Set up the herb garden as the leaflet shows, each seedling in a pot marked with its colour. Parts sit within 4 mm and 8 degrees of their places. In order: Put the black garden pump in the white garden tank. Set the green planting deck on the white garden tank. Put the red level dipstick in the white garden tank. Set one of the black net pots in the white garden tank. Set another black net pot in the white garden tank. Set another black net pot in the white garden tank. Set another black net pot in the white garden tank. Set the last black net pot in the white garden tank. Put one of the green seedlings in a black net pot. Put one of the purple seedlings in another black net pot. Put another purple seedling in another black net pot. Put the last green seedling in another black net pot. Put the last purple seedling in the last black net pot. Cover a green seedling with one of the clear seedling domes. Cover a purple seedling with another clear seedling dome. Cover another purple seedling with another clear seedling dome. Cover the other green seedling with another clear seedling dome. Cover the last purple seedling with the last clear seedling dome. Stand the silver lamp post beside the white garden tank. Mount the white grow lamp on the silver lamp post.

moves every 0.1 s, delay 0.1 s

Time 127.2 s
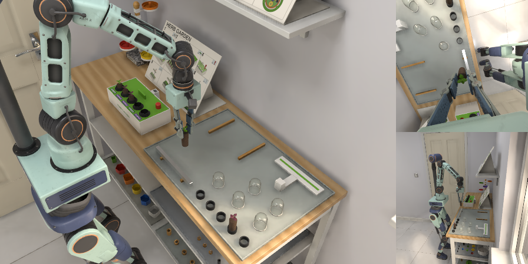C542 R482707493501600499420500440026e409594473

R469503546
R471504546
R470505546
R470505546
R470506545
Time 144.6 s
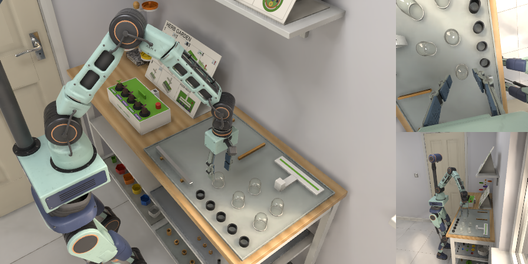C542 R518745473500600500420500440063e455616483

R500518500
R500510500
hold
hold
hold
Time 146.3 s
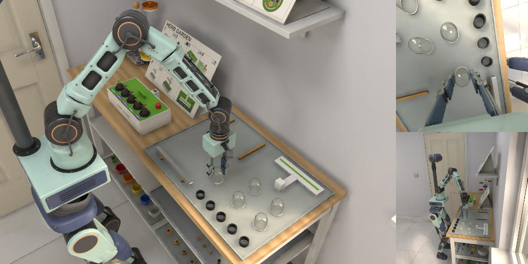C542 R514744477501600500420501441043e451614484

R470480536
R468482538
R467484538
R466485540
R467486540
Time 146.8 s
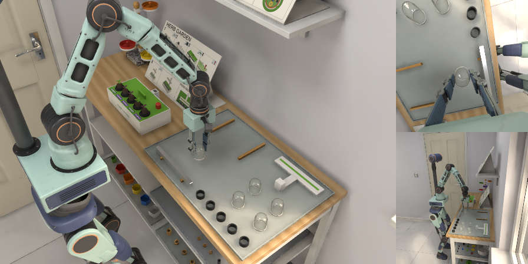C542 R494734500501600500420500440043e433604489

R467487540
R467488539
R466488539
R466488539
R467489540
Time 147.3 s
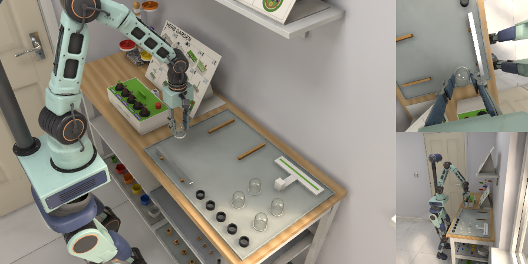C542 R477727520501600500420501440043e419599490

R466490540
R466490540
R467490540
R466491540
R466491541
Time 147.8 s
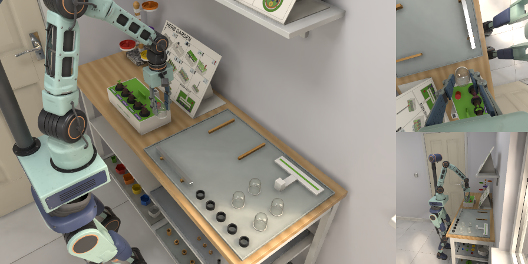C542 R456722544500600500420500440043e410598492

R466492541
R467493540
R466493540
R466493540500500500500
R466494540
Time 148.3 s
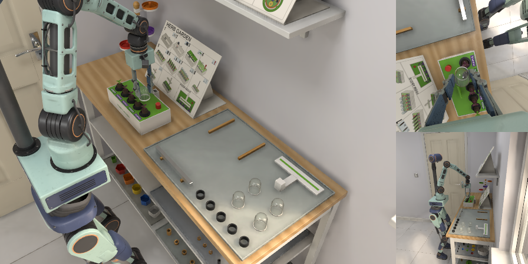C542 R439718564501600500420500440043e405600499

R466496540
R466497541
R466498540
R466499540e487513525
R468502538
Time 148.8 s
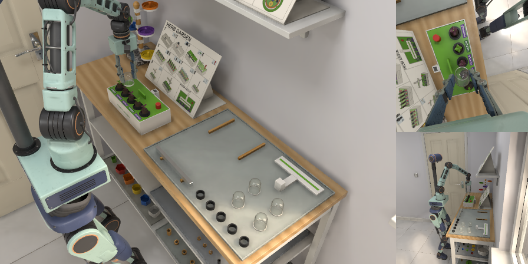C542 R418716588500600500420500440043e400605511

R470505536
R477506527
R484505518
R493503509
hold
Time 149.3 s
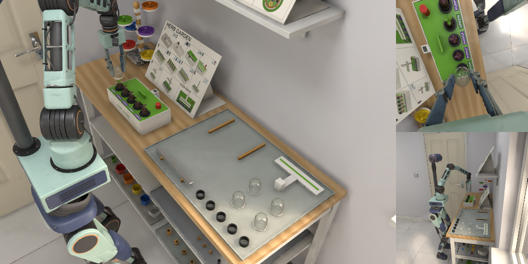C542 R409719599500600500420500440043e396611521

hold
hold
R500506500
R499512500
R499514500
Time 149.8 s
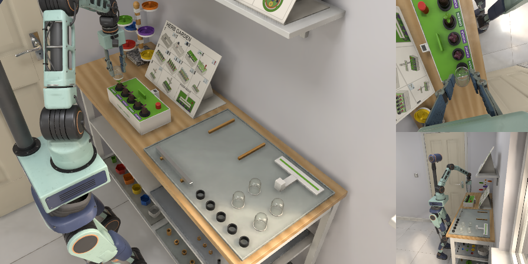C542 R409721599500600500420500440043e396612521

R500514500
R500518500
R500522500
R500520500
R501515499
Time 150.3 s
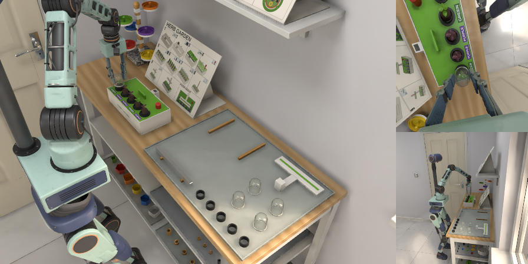C542 R408732599500600500420500440043e396615525

R501509500
R500505500500500500515
R500503500
hold
R500500500
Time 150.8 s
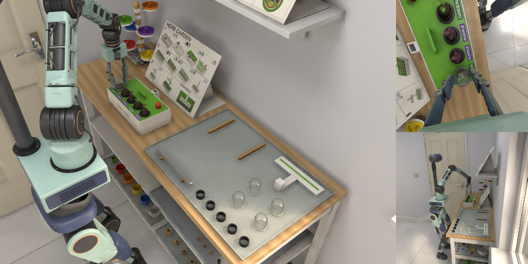C542 R409734599500600500420500440058e396616527

hold
hold
R500487500
R501475499
R510468490
R520470480
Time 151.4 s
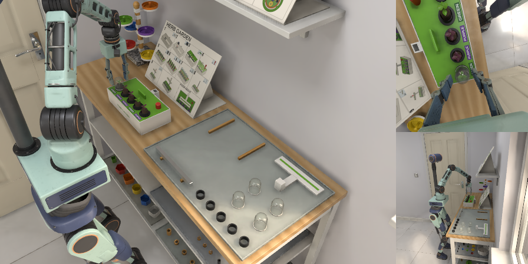C542 R409727598500600500420500440058e396612522

R531481471
R537492465
R539498462
R540500461499500500503
R539502462499500500503
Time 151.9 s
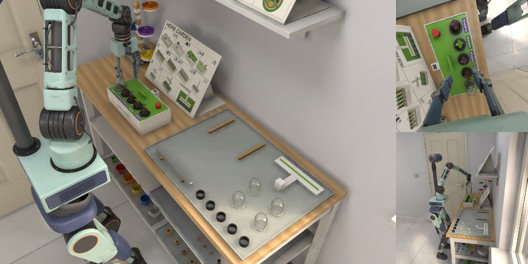C542 R428720581500600501420500440058e403604509

R540502462
R540502461
R540503461
R540504462
R540504462
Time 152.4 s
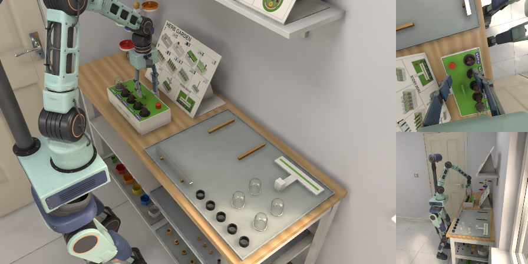C542 R450721560500600500420500440061e410601500

R540504462
R539505462
R540505462
R540505462500500500500
R540505462
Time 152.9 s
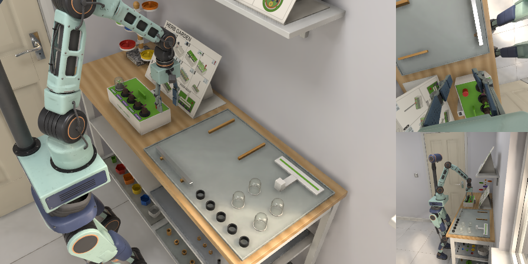C542 R472724539500600500420500440061e418601496

R540505462
R539505462
R540506461
R540506462
R539507462
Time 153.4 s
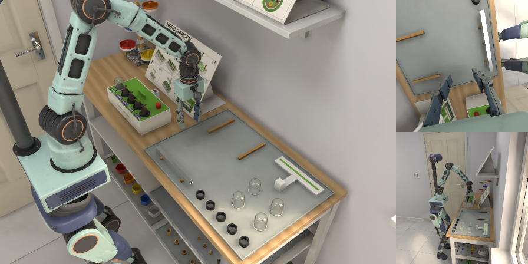C542 R495727518499600500420500440061e431605494

R539507462
R540506462
R541507462
R539507463
R539507462
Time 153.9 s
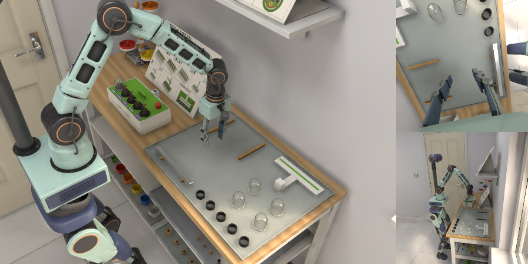C542 R517731497499600500420499440061e447613491

R539508461
R540509462
R540509463
R538509464
R535509466
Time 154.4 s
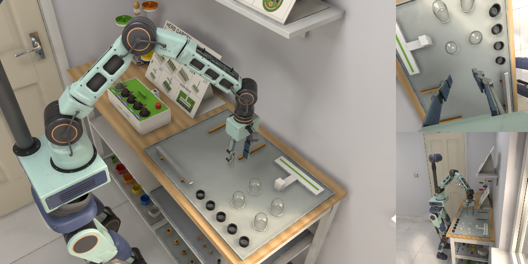C542 R539735476499600500420499440061e464626482

R527507474
R519505483
R509503492
hold
hold
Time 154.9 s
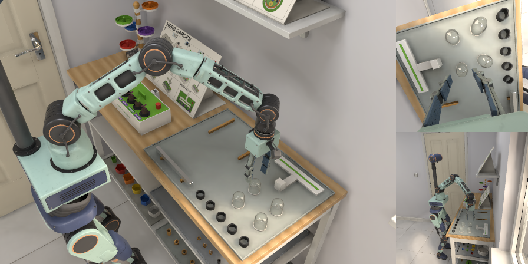C542 R550738466499600500420499440061e471633477

hold
R501508500
R501517500
R500523500
R500524499
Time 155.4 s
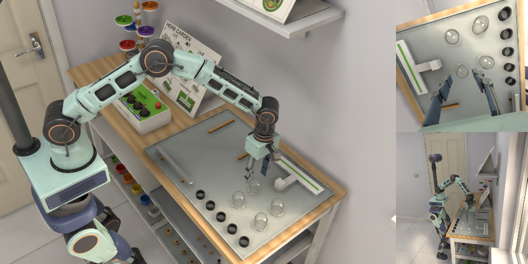C542 R550744466500600500420500440061e472636478

R500520499
R500514500
R500509500
R500506500
hold
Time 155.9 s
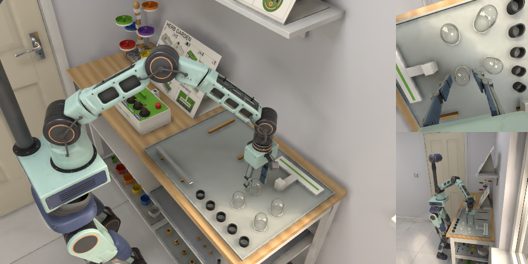C542 R550751466500600500420500440061e474639478

hold
R500500500501501500481
hold
R500500500500500500500
hold
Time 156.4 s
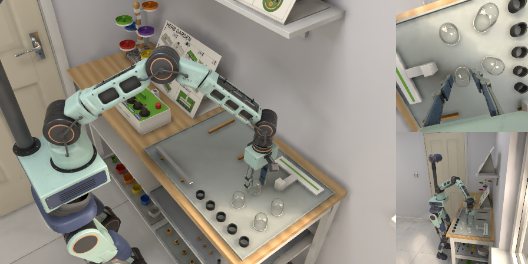C542 R550752466500600501420500441044e474639477

hold
R500500499500500500497
hold
R500500500500500500496
R500500501500500500509
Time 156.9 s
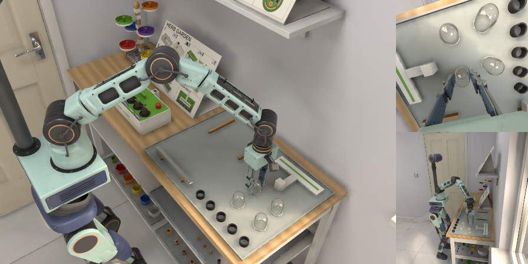C542 R550752466500600500420500440042e474639477

hold
R500500500
R498494501
R495484504
R487478512
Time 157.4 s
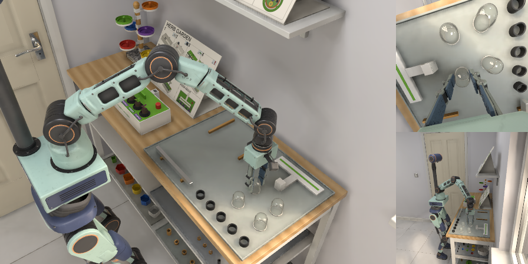C542 R549749467500600500420500440043e473637478

R475478523
R467480531
R463482534
R462484535
R462486535
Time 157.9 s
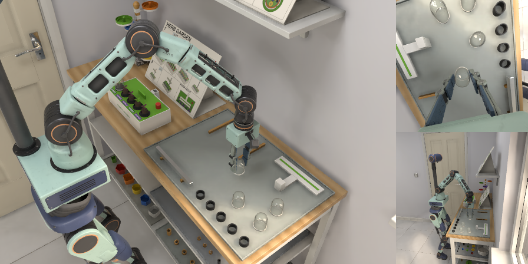C542 R529737485501600500420501440043e458620486

R462487536
R462488536
R462488536
R462489535
R462489536
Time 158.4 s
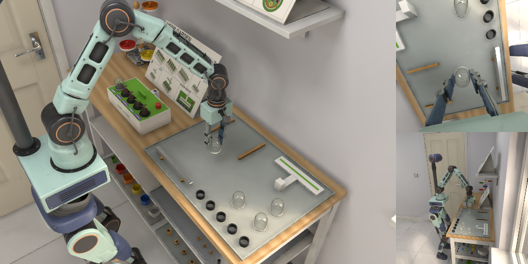C542 R508731504501600500420501440043e440609493

R462490536
R462490536
R462490536
R461491537
R461492536
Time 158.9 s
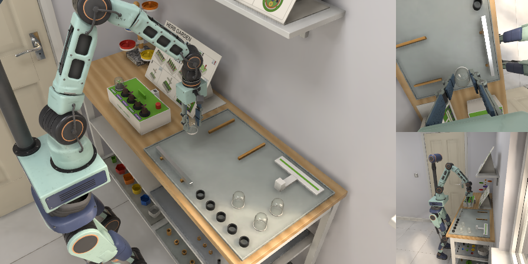C542 R488726522501600500420501440043e425602494

R461492536
R462492536
R462492536
R462492536
R461493536
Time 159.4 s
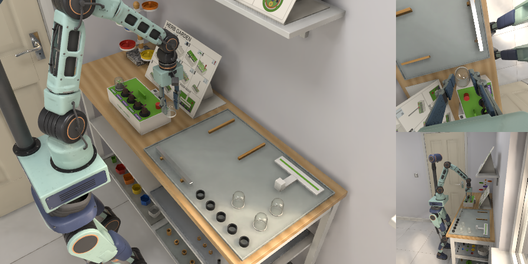C542 R465721544500600500420500440043e414600495

R461494536
R461494537
R461494537
R461495537
R462496536500500500500
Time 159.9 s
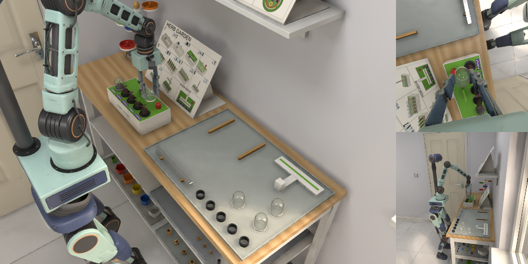C542 R445718562500600500420500440043e407600499

R461497537
R461498537
R462499536
R464501534
R469503529
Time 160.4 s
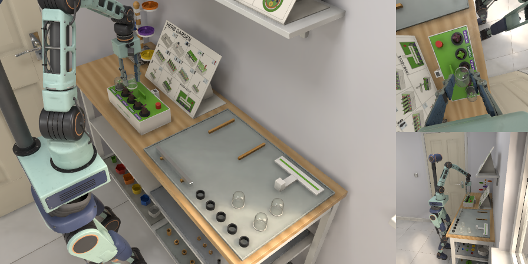C542 R422717583500600500420500440043e401604509

R477504521
R486502513
hold
hold
hold
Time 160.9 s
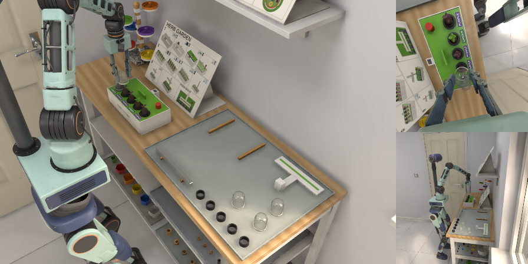C542 R417718588500600501420500440043e399606513

hold
R501507500
R501513500
R501515500
R501514500
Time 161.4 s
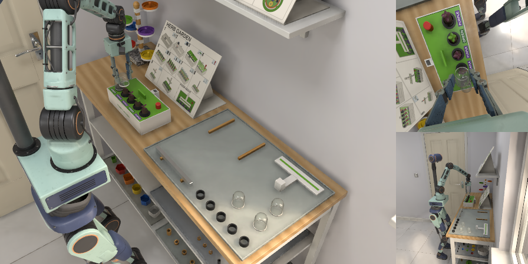C542 R417723588500600500420500440043e399607515

R501518500
R500521500
R500519500
R500515499
R500510500
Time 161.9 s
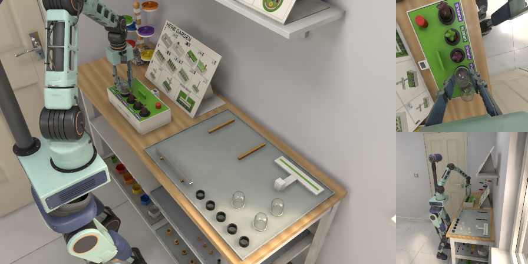C542 R417732587500600500420500440043e400610519

R500506500500500500515
R500503500
hold
hold
hold
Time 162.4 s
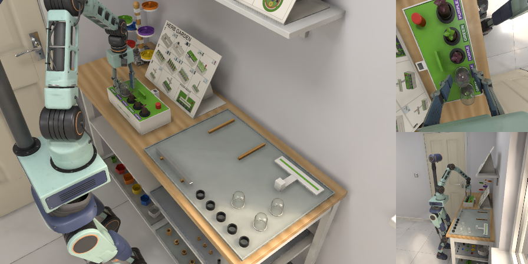C542 R417734587500600500420500440058e400611520

hold
R499488501
R501475499
R508468490
R517470479
R527481469
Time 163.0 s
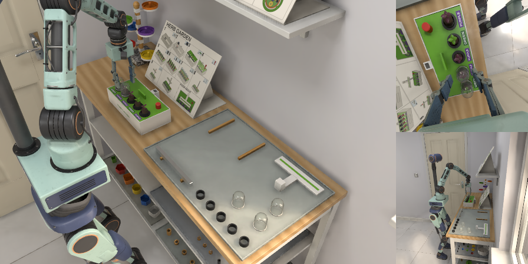C542 R421722583500600501420501440058e401605512

R533492461
R535498458
R536500458500500500503
R536502457500500500503
R535503458
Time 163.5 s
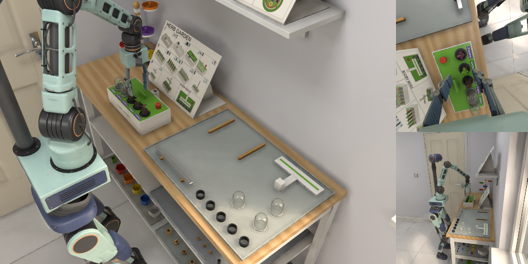C542 R440720561500600501420501440061e406599498

R535503458
R535503458
R535504458
R535504458
R535505459
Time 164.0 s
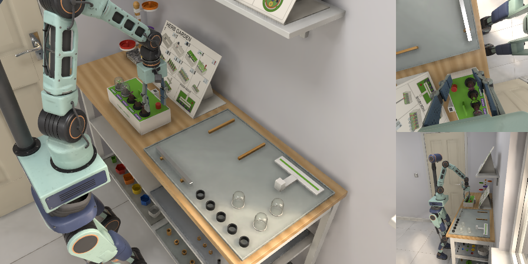C542 R462723535500600501420501440061e411597490

R535505458
R535505459
R535506458
R535506458
R536506458
